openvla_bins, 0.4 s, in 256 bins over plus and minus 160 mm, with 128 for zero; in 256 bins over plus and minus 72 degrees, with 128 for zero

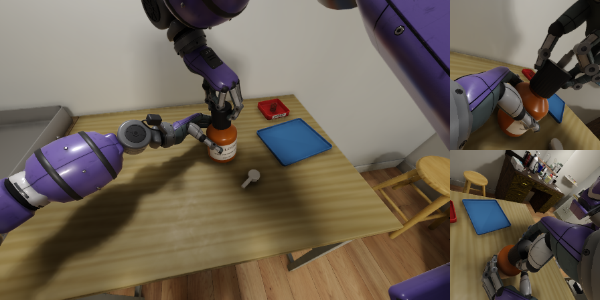R -8 -98 425, 0 66 75, 82 42 -37, 42, tips 13 17 124, 25 73 125, 7 75 125, -10 43 56. L -10 -41 496, 90 37 21, -15 74 -65, 79, tips 15 6 125, 21 -87 126, 4 -88 126, -12 -88 122. Base. Head -15 48. Camera 410, 0 -67 -74

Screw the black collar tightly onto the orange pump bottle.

128 128 128 128 126 126 118 122 94 139 131 146 133 129 146 134 128 128 128 128 128 128 128 128 128 170 128 128 128 128 128 128 128 128 128 128 128 128 128 128 128 128 128
